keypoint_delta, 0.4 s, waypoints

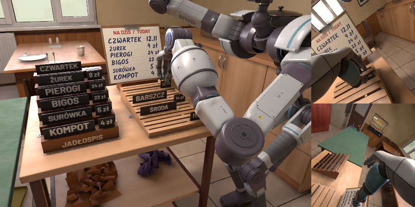R -156 -57 1051, 0 100 0, -95 0 -30, 119, tips 21 -14 152, 30 130 154, 6 130 155. L 48 346 1038, -6 99 13, 41 15 -90, 15, tips 21 -40 153, 34 -76 155, 9 -76 155. Base. Camera 454, 0 42 91, 100 -1 0

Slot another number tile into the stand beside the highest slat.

R499500500t500500500 L500506500498499504501501496t500500500i500501500m500501500 B500500500
